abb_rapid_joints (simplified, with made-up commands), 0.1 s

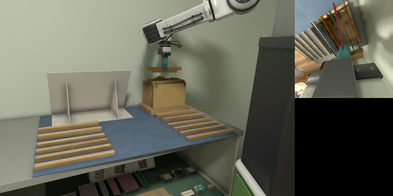R joints -69 69 78 80 -67 -98 -108, 810 247 274, 0 0 -100, 98 20 0, 1. Torso joints 593. Base. Camera -505 316 427, 96 2 -26, 3 -100 3
MoveAbsJ [-69.3,69.0,77.5,79.5,-67.1,-97.8,-108.2], v10, fine, tool0;
g_MoveTo 1.1;
Set_torso [593.5];
Set_base [0.0,0.0,0.0];

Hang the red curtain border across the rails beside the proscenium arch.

MoveAbsJ [-65.6,68.8,75.8,71.9,-64.9,-96.0,-115.9], v400, fine, tool0;
g_MoveTo 0.1;
